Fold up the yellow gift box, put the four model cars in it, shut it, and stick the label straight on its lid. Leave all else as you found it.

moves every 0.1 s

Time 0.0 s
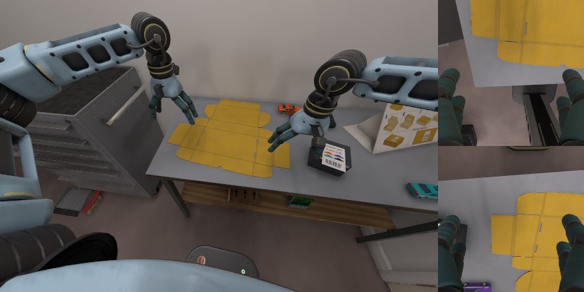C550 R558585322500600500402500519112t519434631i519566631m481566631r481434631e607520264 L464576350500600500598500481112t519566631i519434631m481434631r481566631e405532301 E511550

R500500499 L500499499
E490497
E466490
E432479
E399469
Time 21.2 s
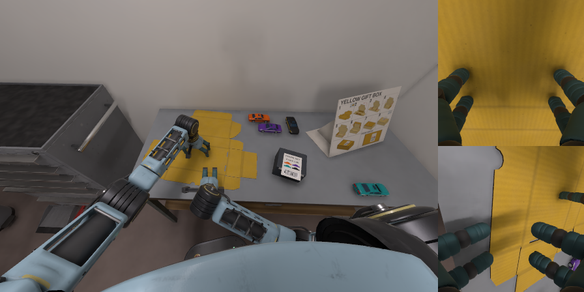C552 R492644314501581559501441581038t519473612i519527612m481527612r481473612e560618254 L473650359503598518401500517095t519556631i519445632m481445631r481556631e441594279 E488553

hold
R500500501 Li500493499
hold
R500503502 Lt500499501
R501512506
R501521509 Li500493498
R502522510
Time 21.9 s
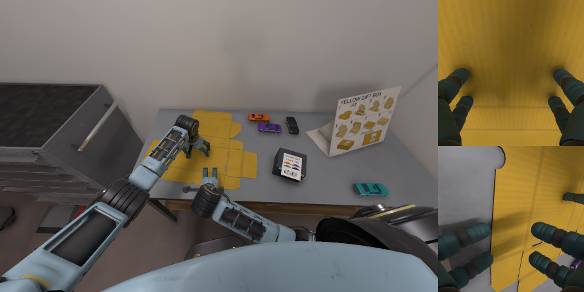C552 R492648315501581559501441581038t519473612i519527612m481527612r481473612e561618254 L473650359503598518401500516095t518556631i519444631m481445631r481556631e441594279 E488553

R501517508500499501500 Li500492498
R500509508500495501500
R499504508500491500500
R499502508 Li500494499
R500501507500497498500 Lt501499501
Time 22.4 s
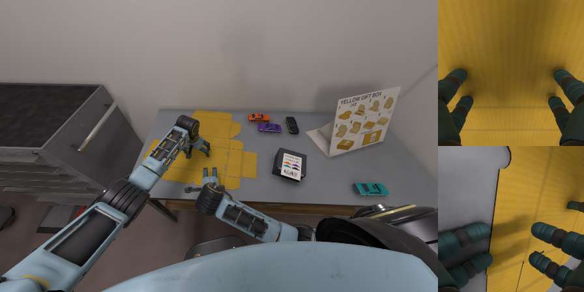C552 R492651317496581559495441581038t519473612i519527612m481527612r481472612e563618256 L473650359502598518401499516098t518556631i519443630m481445631r481556631e441594280 E488553

R501500508500504490500
R501499509501509483500r500501499 Lt501498501i500495500
R502498508500516485500e465499511 Li500498500
R504497506501522494500r500502498 Li500501501
R506496504504524507500 Li500503502
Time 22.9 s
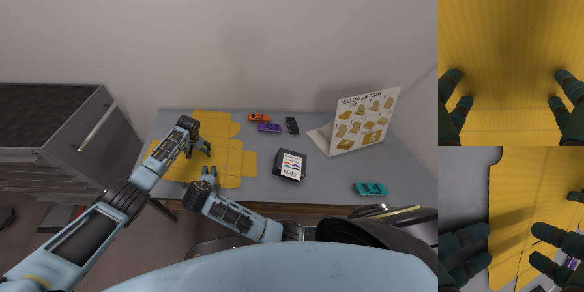C552 R494650319518580557502442581038t519473612i519527612m481527612r481472613e553618258 L473650359501598518401498517104t518557631i519437629m481445631r481556631e442594279 E488553

R507496501509523519500 Lt502497501i500505502
R508496499516522530500 Lt502496501i500506502
R508497499520517535500 Li500508502
R504498504516498530500t500501499r500499501 Li500509502
R499498509510478520500e561493504 Li500510503
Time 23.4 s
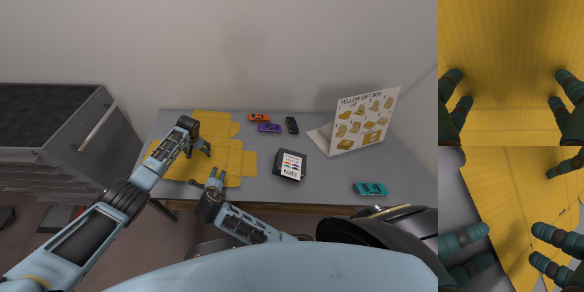C552 R495649318500572569539436566040t519471613i519527612m481527612r481473611e562618249 L473650359502598519401499517104t518558631i519438630m481445631r481556631e441594280 E488553

R495498512505464511500t500502498e562489522 Li500511503
R493499511501462506500 Lt502495501i500512503
R494499508500473503500 Lt502494501i500513503
Rt500502498 Li500514503
R498499504500494501500 Lt501493501i500515503
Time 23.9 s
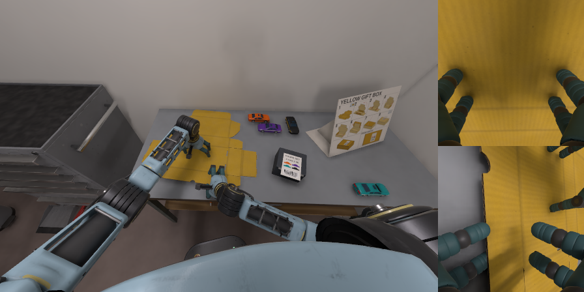C552 R493649320469570564516437576038t519473612i519527612m481527612r481472612e580614256 L473650359502598518401499517104t519559630i519438630m481445631r481556631e441594279 E488553

R498499504 Lt501492502i500516503
Li500518503
Lt501491503i500519504
Li500520504
R498499503499498497500r500501499 Lt501490503i500520504
R496498503497494493500 Lt501489502i500521504
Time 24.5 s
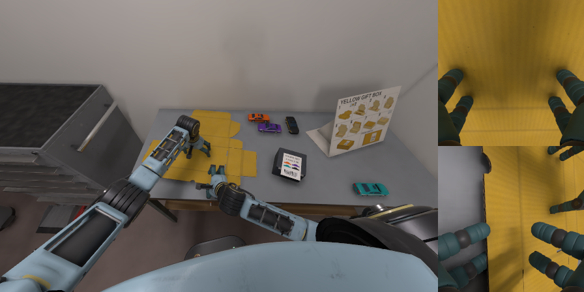C552 R493649320468570564515437576038t519473612i519527612m481527612r481472612e581614257 L473650359502598518401499517104t519559631i519439630m481445631r481556631e441594279 E488553

R495496504495491489500 Li500522504
R495494504494490486500 Lt501488502i500524504
R496493505494494484500 Li500525504
R497493507497500483500t500500501 Lt501487503i500526504
R498492508499505482500t500499501r500503497 Li500527504
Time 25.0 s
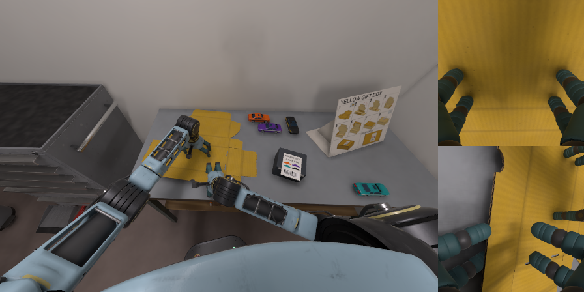C552 R492647321476579557497441581037t519474611i519527612m481527612r481470614e576615264 L473650359502598518401499517103t518558630i519439630m481445631r481556631e441594279 E488553

R498492510501509482500r500504496 Li500527504
R500488514501510485500t500498501r500505496 Lt501486503i500528504
R502483520500511490500r500505495 Li500528503
R504480526500509495500t500499501 Lt502485503i500529503
R505480531500507498500r500504496e488496519
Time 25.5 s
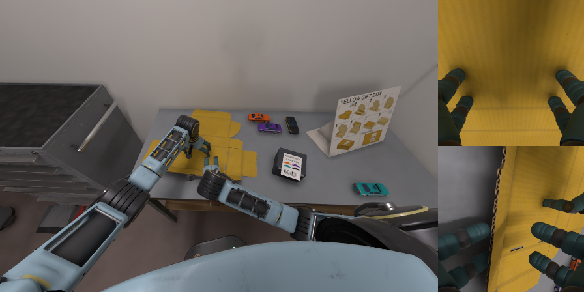C552 R493642326497581559497441581039t519472612i519527612m481527612r481472612e564616268 L473650359503598518401500517101t518558631i519441630m481445631r481556631e441594279 E488553

R505485534 Lt502484503i500529503
R505491537r500503497 Li500529503
R505499537 Li500529503
R505505537 Lt501484502i500530502
R505512535r500502498 Lt501483502
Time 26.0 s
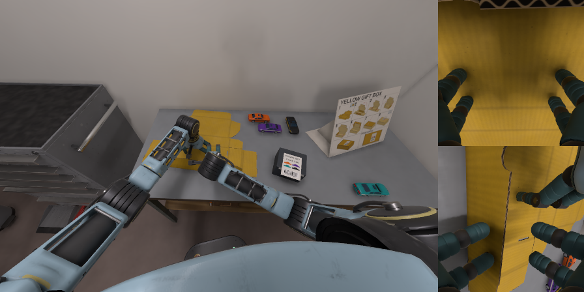C552 R495639339499581559499441581039t519472612i519527612m481527612r481474610e562614275 L473650359503598518402500517099t519558631i519442631m481445631r481556631e441594279 E488553

R505519532 Li500530502
R504519525r500501500
Rr500499501
R501503505r500498503 Li500528502
R499493496r500497504 Lt501487502
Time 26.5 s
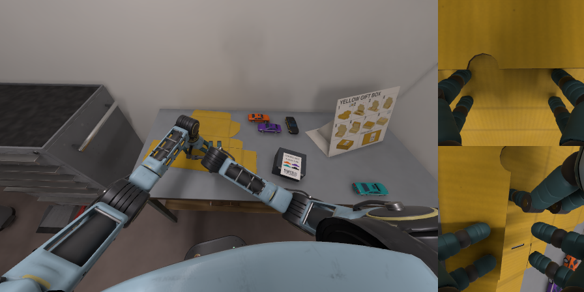C552 R496643347499581559499441581038t519473612i519527612m481527612r481476608e562613278 L473650359503598519401500517090t519553631i519447632m481445631r481556631e441594280 E488553

R497487484r500496505 Lt501488502i500524502
R495485473r500496505 Lt501489502i500523502
R494491465r500495504
R493498462e503505485 Lt501490502i500522502
R505506466500499500500e517503483 Li500521502
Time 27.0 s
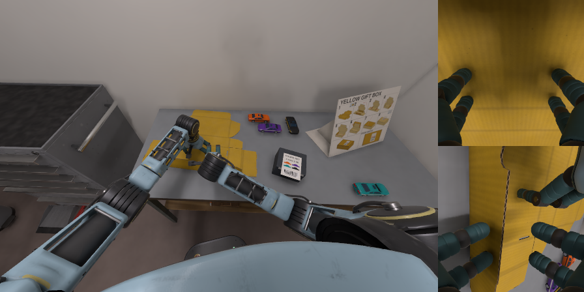C552 R495639335499581559499441581039t519472612i519527612m481527612r481471613e562615273 L473649359503598518401500517090t519554631i519448632m481445631r481556631e441594279 E488553

R524512472501497500500e537500481 Lt501491502i500520502
R543515480501494500500r500501499
R554515486502493500500 Lt500492502i500519502
R558513491502492500500 Li500518502
R559511495502492500500r500501499 Lt500493502
